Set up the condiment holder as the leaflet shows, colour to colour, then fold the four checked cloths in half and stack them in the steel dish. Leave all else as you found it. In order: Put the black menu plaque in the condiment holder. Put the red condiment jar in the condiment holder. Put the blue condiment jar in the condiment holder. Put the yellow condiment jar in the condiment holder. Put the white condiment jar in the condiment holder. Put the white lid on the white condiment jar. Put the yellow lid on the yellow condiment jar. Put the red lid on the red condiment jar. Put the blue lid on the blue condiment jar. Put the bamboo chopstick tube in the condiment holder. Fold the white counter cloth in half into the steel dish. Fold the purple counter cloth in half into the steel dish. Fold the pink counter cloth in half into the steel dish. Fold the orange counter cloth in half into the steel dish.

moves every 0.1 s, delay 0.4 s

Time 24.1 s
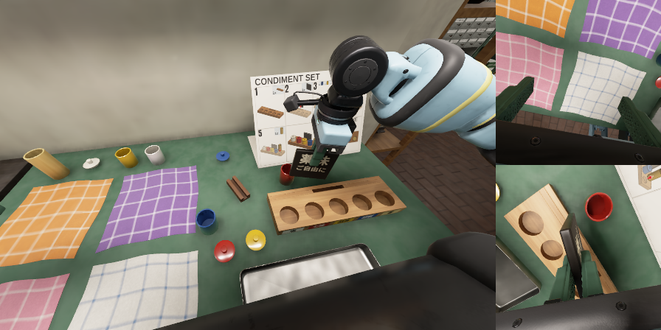C548 R544575327500600500511500599009e612540303 L407547275500600500598500520110e360528225 E488548

R519522501500492499500
R512521502500495500500
R506512501500498500500
R502504501
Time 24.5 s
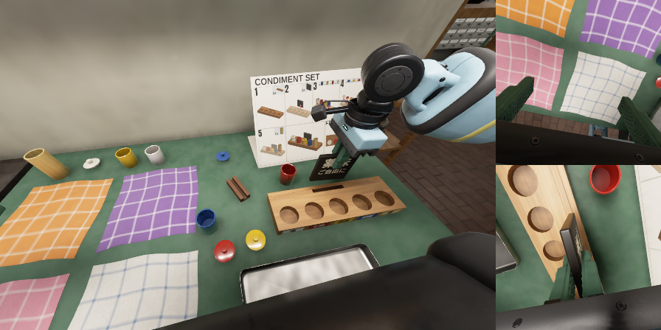C548 R558579326500600500489500599009e623541293 L407547275500600500598500520110e360528225 E488548

hold
hold
R500500500
R500502499
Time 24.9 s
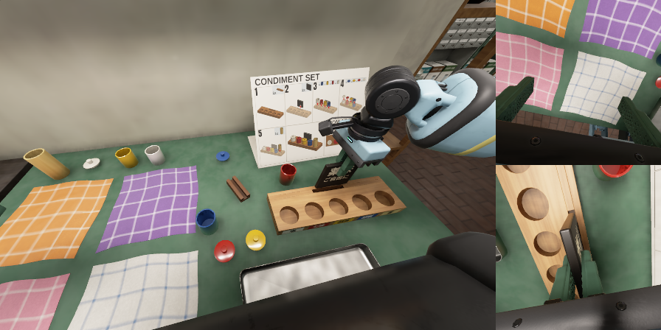C548 R563586327500600500482500598009e627543289 L407547275500600500598500520110e360528225 E488548

R500504499
R500505499
R500505499500499500500
R500505499
R500505499
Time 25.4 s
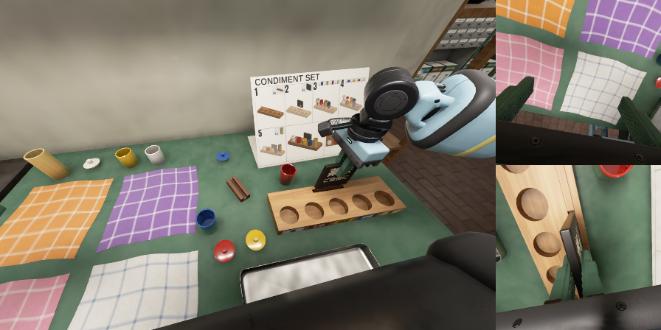C548 R562586327500600500483500598009e627544289 L407547275500600500598500520110e360528225 E488548

R500505499
R500506500
R500506500
R500504500
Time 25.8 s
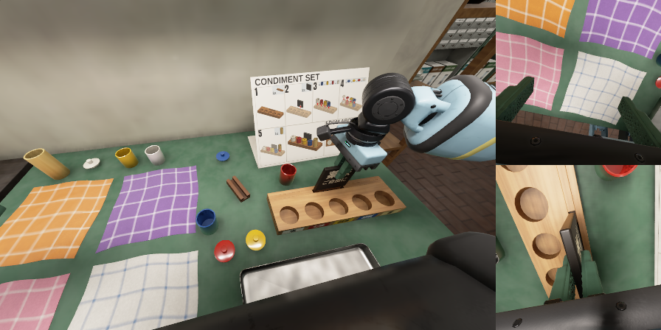C548 R562589327500600500482500598009e628544288 L407547275500600500598500520110e360528225 E488548

R500504500
R500505500
hold
hold
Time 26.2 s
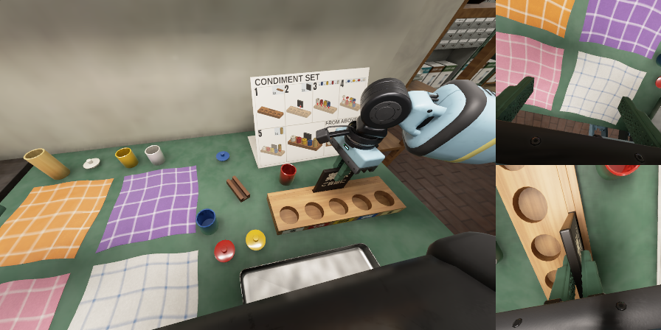C548 R563590327500600500482500598010e628545288 L407547275500600500598500520110e360528225 E488548

R499501500
R499498500
R499497501
R500498501
R500501501
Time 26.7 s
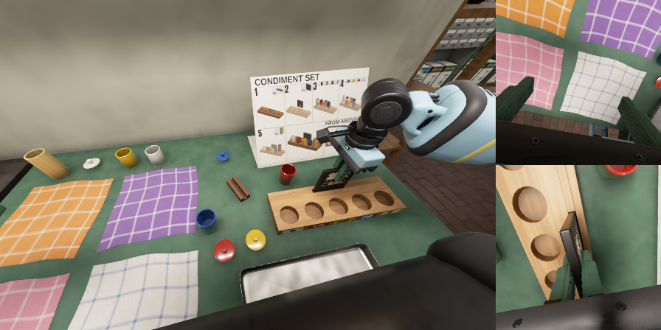C548 R563591327499600500482500598010e628545288 L407547275500600500598500520110e360528225 E488548

R500503500
R500504500
R500503500
R500502500
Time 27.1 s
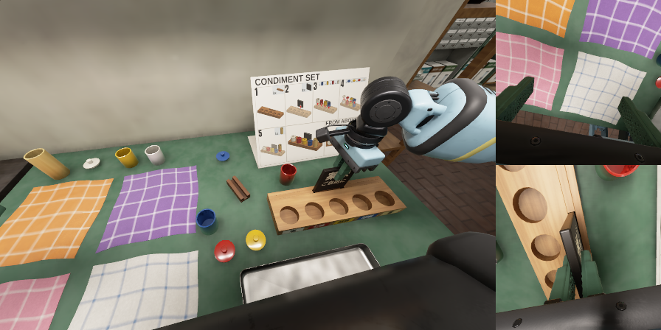C548 R562590327500600500482500598009e628545288 L407547275500600500598500520110e360528225 E488548

hold
hold
hold
R500501500
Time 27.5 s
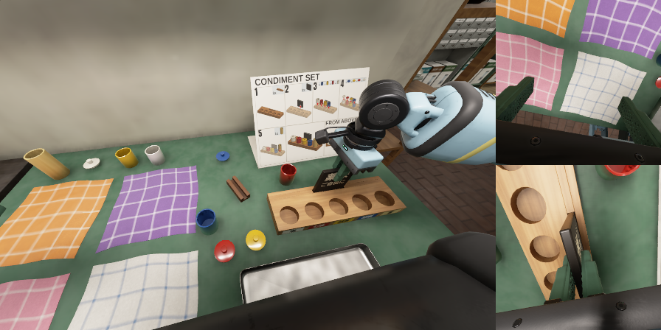C548 R562591327500600500482500598009e628546288 L407547275500600500598500520110e360528225 E488548

R500503500
R500505500
R500506500
R500506500
R500505500
